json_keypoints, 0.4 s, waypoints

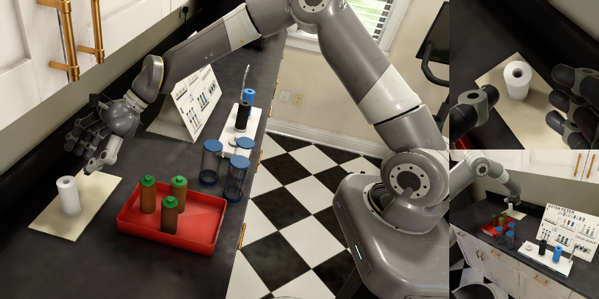R 765 -193 1074, 60 38 -71, 53 -85 0, 56, tips 0 -40 176, 30 38 178, 0 38 178, -30 38 178. Camera 518 470 1640, -12 -79 -60, -99 4 14
{"arm": {"points": [693.0, -238.7, 1158.6, 744.6, -161.4, 1073.8, 784.8, -225.3, 1073.7], "thumb": [0.0, -40.4, 175.9], "index": [30.3, 38.2, 177.9], "middle": [0.0, 38.4, 177.9], "ring": [-30.3, 38.3, 178.0]}}

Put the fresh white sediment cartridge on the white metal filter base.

{"arm": {"points": [730.3, -203.3, 1154.3, 780.5, -124.5, 1070.0, 822.5, -187.8, 1070.0], "thumb": [0.0, -40.7, 175.9], "index": [30.3, 37.7, 177.8], "middle": [0.0, 38.5, 178.3], "ring": [-30.3, 37.7, 177.9]}}
